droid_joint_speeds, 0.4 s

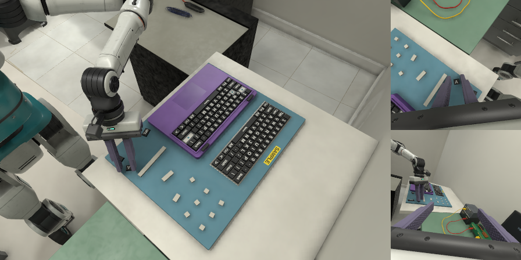R joints 6 29 28 129 -85 80 -49, 432 -206 1117, 54 82 -19, 83 -48 29, 128. L joints 66 61 -77 126 -110 71 18, 412 177 891, 23 -25 -94, -74 -67 0, 27. Torso joints 380. Base. Camera 747 79 1559, -33 39 -86, 79 62 -2

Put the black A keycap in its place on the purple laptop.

[0.00, 0.00, 0.00, 0.00, 0.00, 0.00, 0.00, 0.00, -0.04, -0.01, -0.02, -0.01, -0.06, -0.03, 0.02, 0.79, 0.000, 0.000, 0.000, 0.000]
